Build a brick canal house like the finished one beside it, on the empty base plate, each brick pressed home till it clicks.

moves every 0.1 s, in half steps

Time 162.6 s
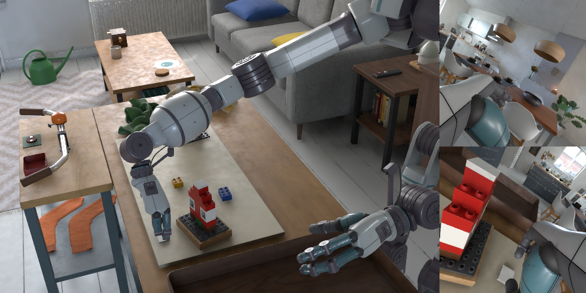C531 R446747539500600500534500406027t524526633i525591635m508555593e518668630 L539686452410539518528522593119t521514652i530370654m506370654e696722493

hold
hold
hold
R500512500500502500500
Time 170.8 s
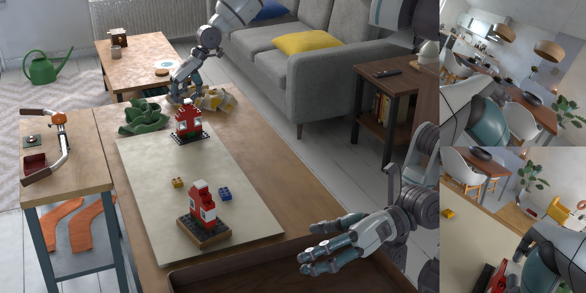C531 R459718689502600494409499459013t524534634i526580636m508555581e565595735 L539686452410539518528522593119t521514652i530370654m506370654e696722493

R500506500
R500506500
R500508500
R500508500
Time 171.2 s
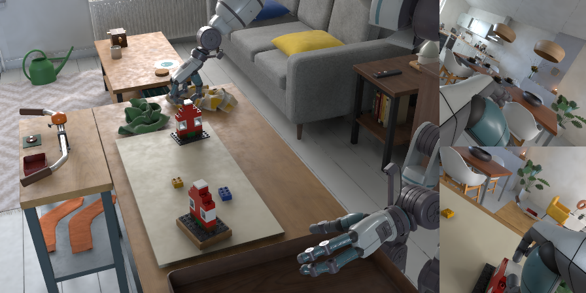C531 R459719689502600494409499459013t524534633i526580636m508555581e565596736 L539686452410539518528522593119t521514652i530370654m506370654e696722493

R500508500
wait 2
R500506500t501501500i500497499
R500504500t500501500i500499500
R502502499t500499500i500501500
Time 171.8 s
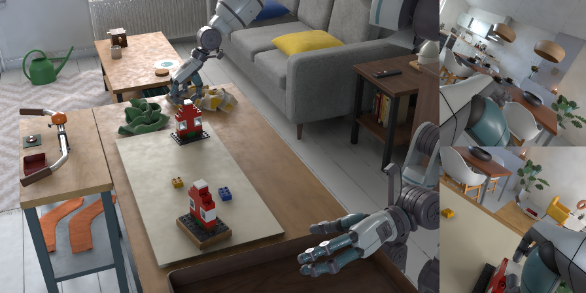C531 R459719689502600494409499459013t524534633i526580636m508555581e565596735 L539686452410539518528522593119t521514652i530370654m506370654e696722493

R502500499
Rt500498500i500501500
R498496501t500498500i500502500
R492484496504500502500t500497500i500504500
R485474491505498503500t500494500i499508500m500499504
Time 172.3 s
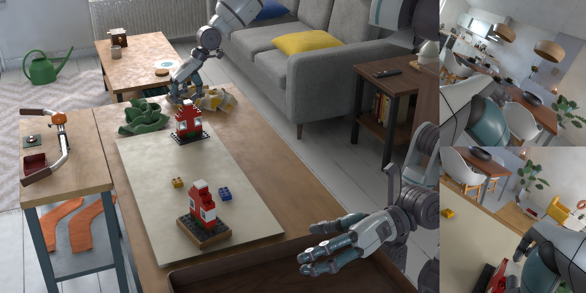C531 R458718688502600495409499459017t524531633i526583636m508555581e565595735 L539686452410539518528522593119t521514652i530370654m506370654e696722493

R477478485507496502500m500500507
R471492483506496501500t500497500m500500508
R473506486506496501500m500500507
R482514491504496502500m500500505
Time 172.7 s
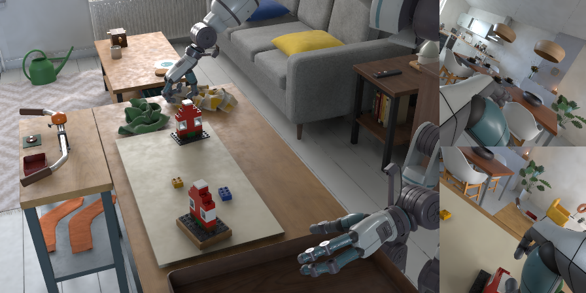C531 R453715685501600499410500456025t524527633i525589636m508555589e561595733 L539686452410539518528522593119t521514652i530370654m506370654e696722493

R492516496504498502500
R499518498m500500502
R503524500
R503528500
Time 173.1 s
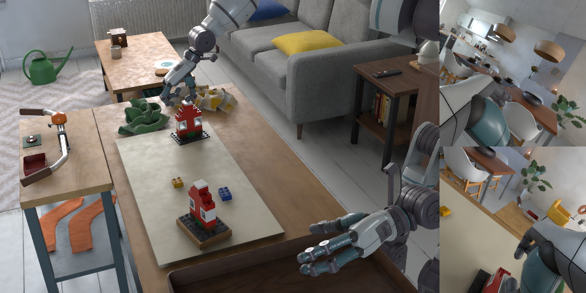C531 R452718685500600501410500456024t524527632i525589636m508554593e559597732 L539686452410539518528522593119t521514652i530370654m506370654e696722493

R503536500
R501536502
R498536501
R496532501t501496505
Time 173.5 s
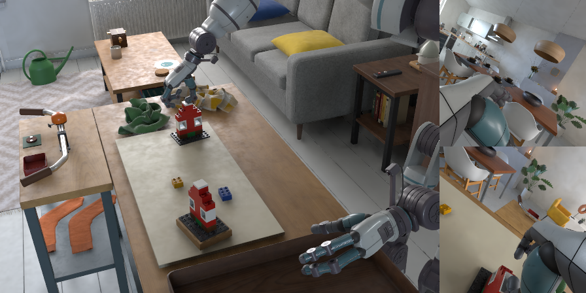C531 R453720685501600501410501456022t524529629i525589636m508554593e558598732 L540686452410539518528522593119t521514652i530370654m506370654e696722493

R496514501
R497496500t501495506
R499482498
R500472497t500495504
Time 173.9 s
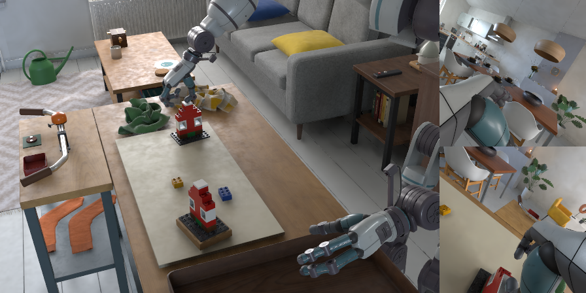C531 R452718685502600501410502456025t525526634i525589636m508554593e559597732 L539687452410539518528522593119t521514652i530370654m506370654e696722493

R502474499
Rt500501499
Rt500502498
hold
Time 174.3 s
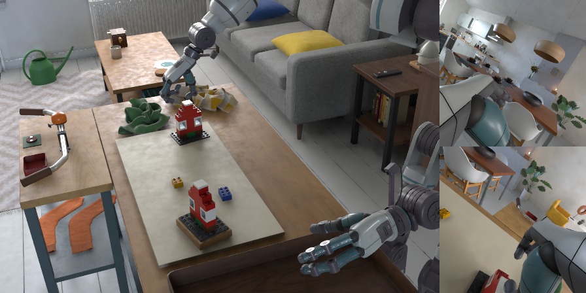C531 R453715685500600501410500456026t525525635i525589636m508554593e560595732 L540686452410539518528522593119t521514652i530370654m506370654e696722493

hold
Rt500501499
R501496502t499500499i499502499
R503486500500500503500t499496503i498505503
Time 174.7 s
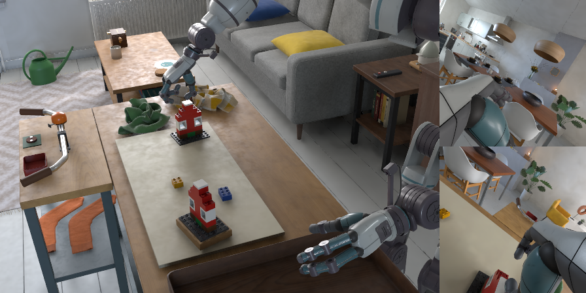C531 R452715685500600501410500456025t524526633i525590635m508554593e560595732 L539686452410539518528522593119t521514652i530370654m506370654e696722493

R504474499498500507500t495492509i497508508
R512466498494500515500t496490514i497509513
R520462499492500522500t499490515i498509514
R524472498494500521500t501494510
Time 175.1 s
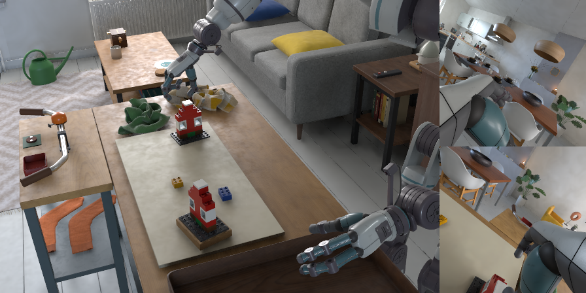C531 R454709685491600498411491456042t520516647i521601649m508554593e564588733 L539686452410539518528522593119t521514652i530370654m506370654e696722493

R522484495496500514500
R517496492496500508500t500498501
R514498492496500508500t499500500
R515496496495500509500e497476487
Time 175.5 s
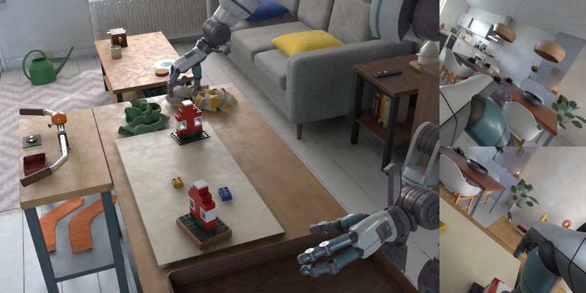C531 R457706683482598495412482456046t521512652i522604653m508554593e561574725 L539686452410539518528522593119t521514652i530370654m506370654e696722493

R517494499496500511500e503484495
R517492499496500511500t501500500e505486496
R527496496496500514500e501484492
R544498488490498523500e507482497
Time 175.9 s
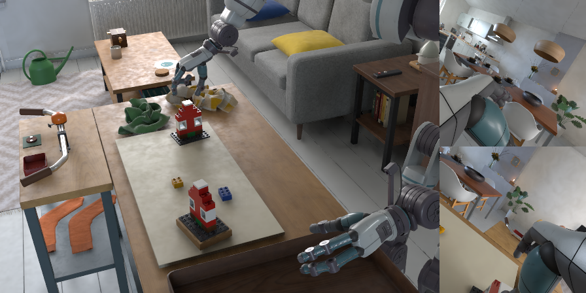C531 R461705683474596492414473457046t522513652i522604653m508554593e561571723 L539686452410539518528522593119t521514652i530370654m506370654e696722493

R561500487490500532500e510492502
R570502487488500536500e509506511
R570502487486500537500
R568502489486498537500
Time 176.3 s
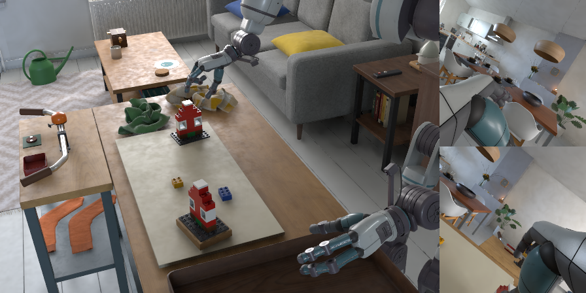C531 R473703680452586485423450460046t522513652i522603653m508554593e563570725 L539686452410539518528522593119t521514652i530370654m506370654e696721493

R564506487488498536500
R560506485486500534500
R554506484488500530500
R547504488490500526500
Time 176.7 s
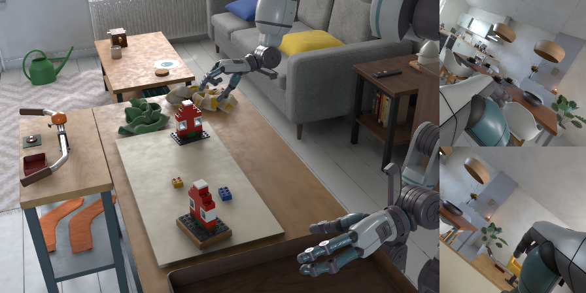C531 R484703677433571479437431465046t522513652i522603653m508554593e562579728 L539686452410539518528522593119t521514652i530370654m506370654e696721493

R537504491492498519500
R528504493493498513500
R517504496496500508500
R509502495498500504500
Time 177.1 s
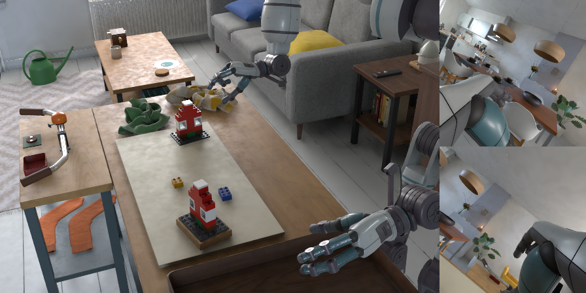C531 R490703676426563476445423468046t522513652i522603653m508554593e561584729 L539686452410539518528522593119t521514652i530370654m506370654e696721493

hold
hold
hold
hold
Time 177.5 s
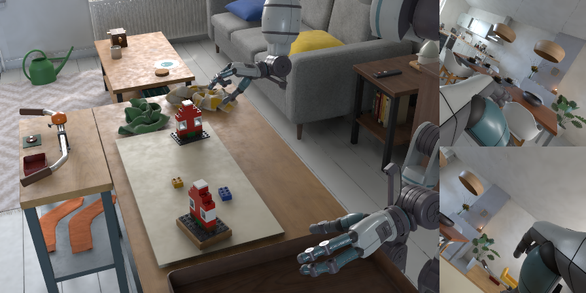C531 R490703675426562476445423468046t522513652i522603653m508554593e561585729 L539686452410539518528522593119t521514652i530370654m506370654e696721493

hold
hold
hold
hold
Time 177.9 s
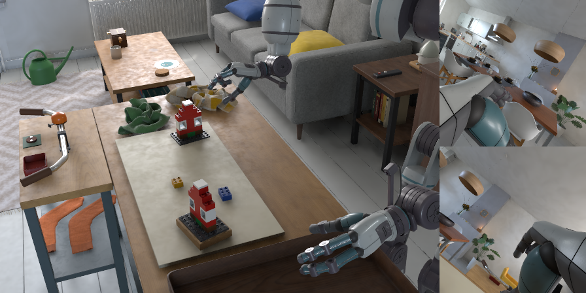C531 R490703675426562475445423468046t522513652i522603653m508554593e561585729 L539686452410539518528522593119t521514652i530370654m506370654e696722493

hold
hold
hold
hold
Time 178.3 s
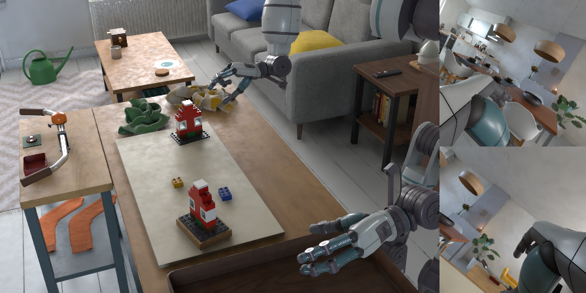C531 R490703675426562475445423468046t522513652i522603653m508554593e561585729 L539686452410539518528522593119t521514652i530370654m506370654e696722493

done
